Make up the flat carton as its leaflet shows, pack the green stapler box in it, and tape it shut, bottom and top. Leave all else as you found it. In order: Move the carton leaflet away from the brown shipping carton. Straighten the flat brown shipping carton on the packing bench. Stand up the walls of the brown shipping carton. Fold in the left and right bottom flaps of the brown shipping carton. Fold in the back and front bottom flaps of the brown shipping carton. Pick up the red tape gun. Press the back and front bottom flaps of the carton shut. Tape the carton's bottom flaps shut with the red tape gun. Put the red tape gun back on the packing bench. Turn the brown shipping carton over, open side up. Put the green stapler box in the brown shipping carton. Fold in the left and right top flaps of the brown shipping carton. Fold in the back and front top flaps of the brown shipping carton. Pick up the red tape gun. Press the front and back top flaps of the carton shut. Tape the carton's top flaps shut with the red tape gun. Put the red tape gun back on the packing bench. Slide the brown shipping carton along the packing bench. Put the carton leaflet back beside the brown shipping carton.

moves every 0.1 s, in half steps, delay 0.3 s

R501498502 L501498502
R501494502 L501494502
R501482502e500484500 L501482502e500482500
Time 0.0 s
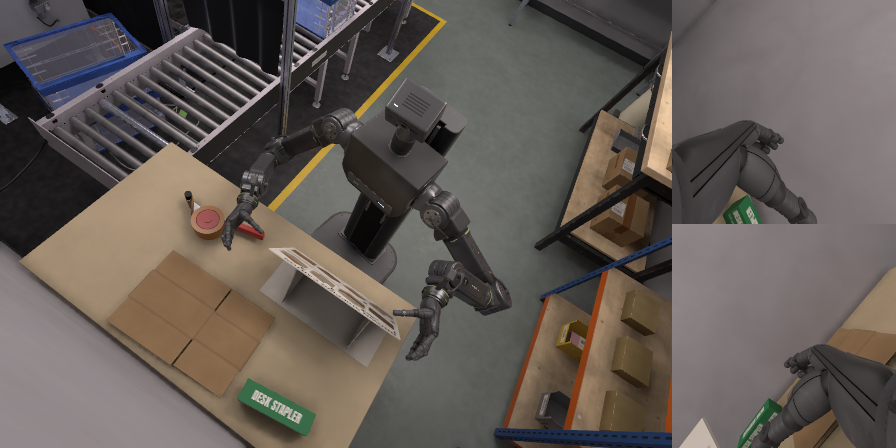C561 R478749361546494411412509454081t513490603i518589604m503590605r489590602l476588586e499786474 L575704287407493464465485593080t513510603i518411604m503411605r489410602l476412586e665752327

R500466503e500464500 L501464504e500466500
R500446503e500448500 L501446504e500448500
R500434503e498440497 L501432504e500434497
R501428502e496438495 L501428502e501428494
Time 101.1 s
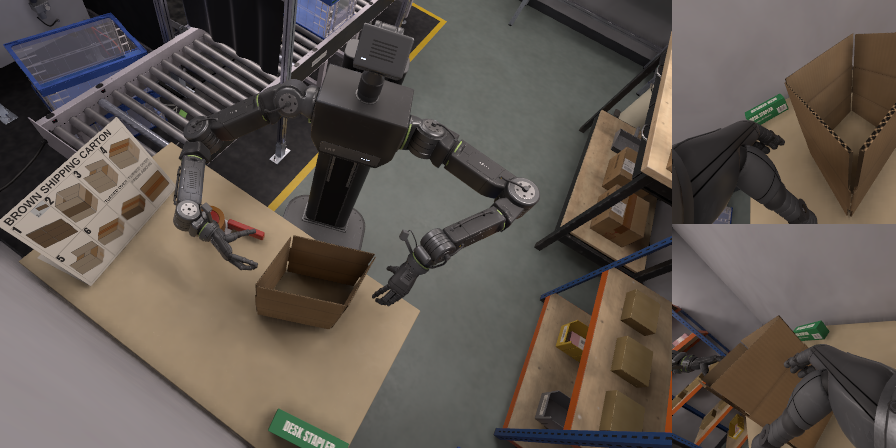C561 R485747353596524517516504401081t512490603i518589604m504590605r490590602l477587586e439741442 L578745331478596520554495584080t513511603i517414605m503410605r489410602l476412586e665698382

R501488498439464537500e507492459 L509500496481562515500
R503488495439464537500e497476462 L507498496480560519500
R503488495439462537500e490460465 L505498495479558524500
R503490495439462537500e488456468 L501498496477558526500
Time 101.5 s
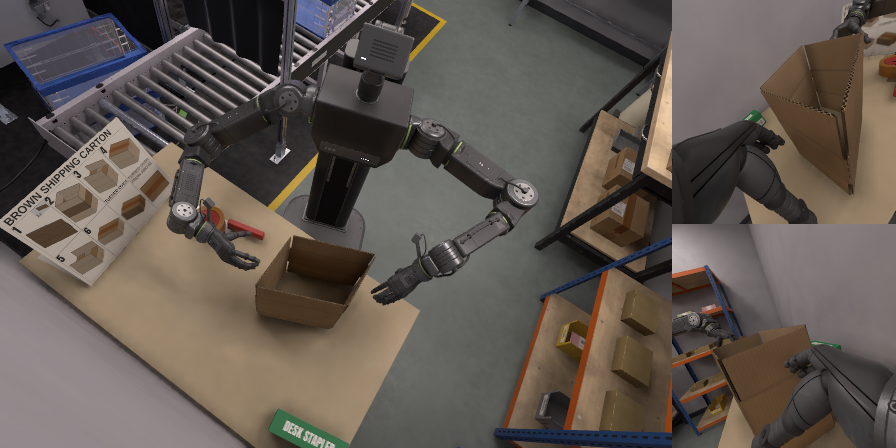C561 R484745352584550521536478410081t512490603i518589604m504590605r490590602l477587586e441741436 L580746331485597519581501559080t513511603i517414605m503410605r489410602l476412586e665700382

R503490495439462535500e487452470 L499498494476556528500
R503492495440462535500e489456472 L497498495476554528500
R503492495440460533500e492456473 L496496493476552530500
R503492495440460533500e492458477 L494494491476550530500
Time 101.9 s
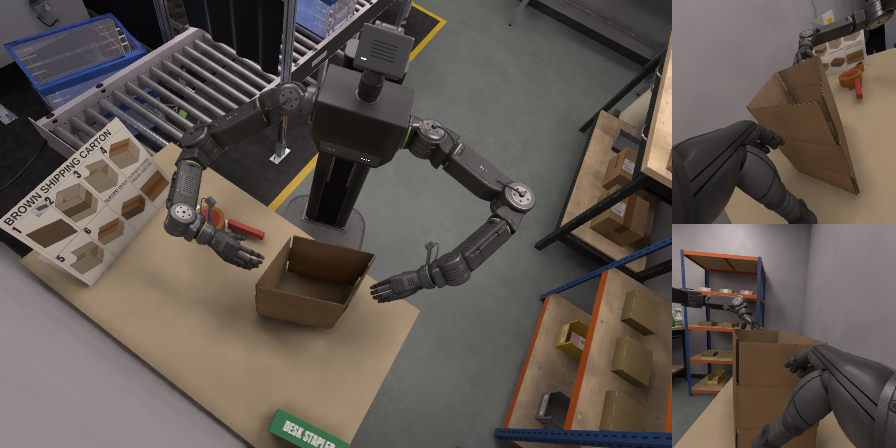C561 R484745351567572516560460431081t512490603i518589604m504590605r490590602l477587586e439734431 L581745330478597514594517529080t513511603i517414605m503410605r489410602l476412586e664704381

R509494494445464530500e495464479 L486494493480546529500
R517496492453470526500 L479496497483538525500
R529496491466478521500 L467498502488528517500
R541498490479486513500 L457498508492518510500
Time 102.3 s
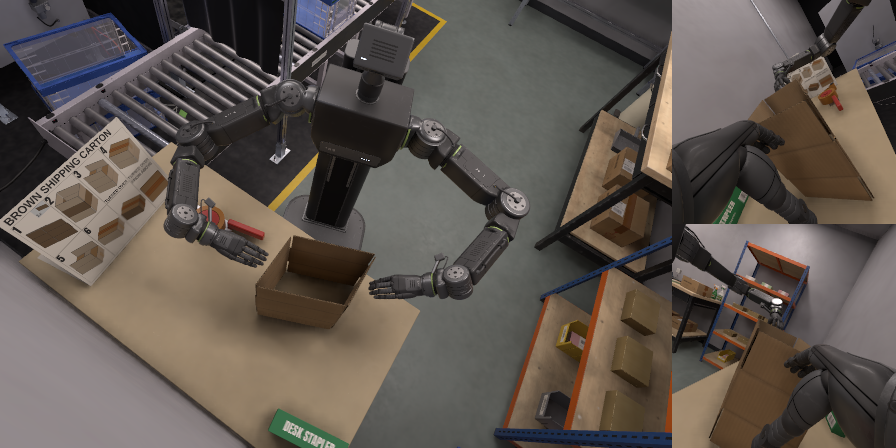C561 R484744349551586502580454461081t512490603i518589604m504590605r490590602l477587586e437728428 L580745328466594510594534498080t513511603i517414605m503410605r489410602l476412586e661708378

R553502489490492511500 L447504513494510501500
R559510488498496509500 L442510516497504495500
R563518487502498516500r500502500 L438518517495500487500i500495498e469492474
R563528487506500523500 L438528517494500477500i500493498
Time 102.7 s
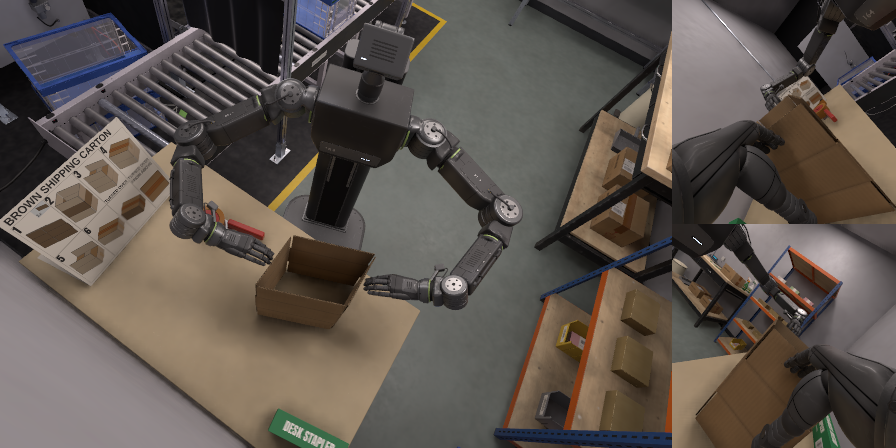C561 R489744347542590491588457479081t512490603i518589604m504590605r490589602l477587586e438727425 L574744328459591510589542481080t513511603i517415605m503410605r489410602l476412586e657711374

R557540490508500533500r500506499 L444540514492500467500i500492497
R547546491510500541500 L453548511490500457500i500492497
R532550494511500547500m500506500r500502499 L467554510488500451500
R518550496512500549500m499506500r500499500e513466460 L483554506488500449500i500498499m502499501
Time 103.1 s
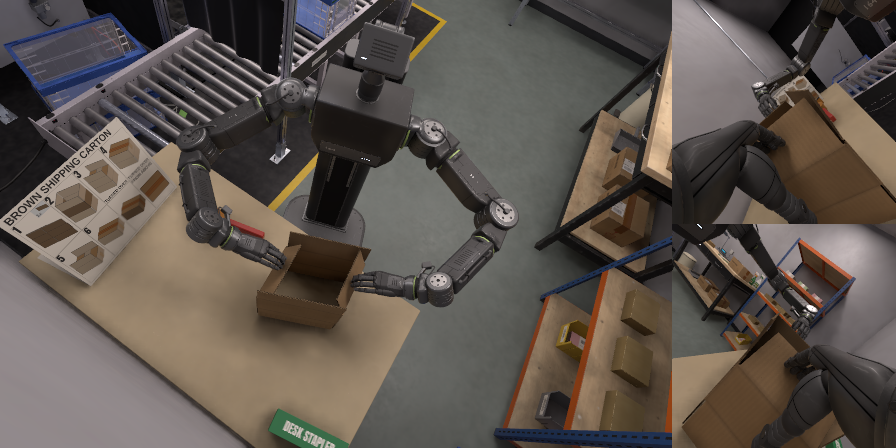C561 R498747345533594492592466480081t512490603i518589604m503586605r490588603l477587586e441727420 L565747330466594508591535479080t513511603i518414605m503411605r489410602l476412586e652709370

R500546500512502551500m498504500e508450463 L500550502487500447500i500501500e459464475
R485542506510500551500e503436468 L516544498487500447500m502501501
R471534509510500549500e502438475 L528536497488500449500
R464528511509500545500m499498501e503438477 L535530494489500453500
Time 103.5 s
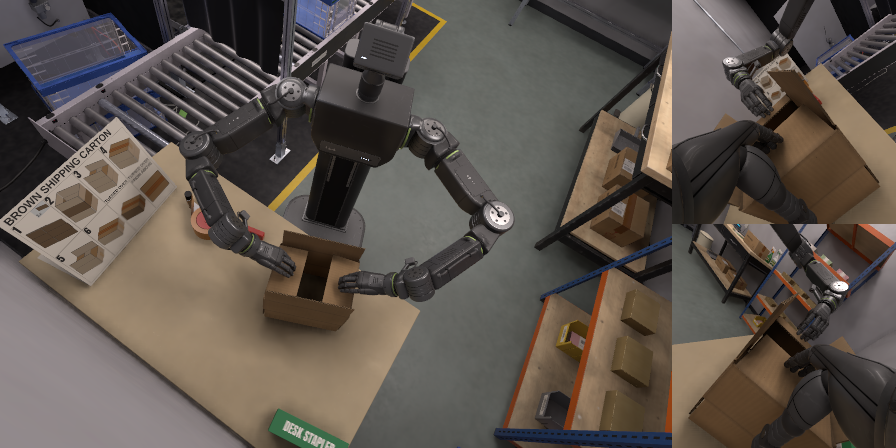C561 R502755344510599498597490479081t512490603i518589604m504592605r489591602l477587586e444723413 L561755331489599503597512478080t513511603i518411604m503409605r489410602l476412586e646705366

R465520508509502537500i500497501m499496501e503454485 L535520494491500461500m501503501
R473512507506502525500m500495501e503462487 L530514495493500473500
R481506507504500516500i500495502m500494501r500498500 L520508497494500483500m500503501
R489502505i500495502m500494501
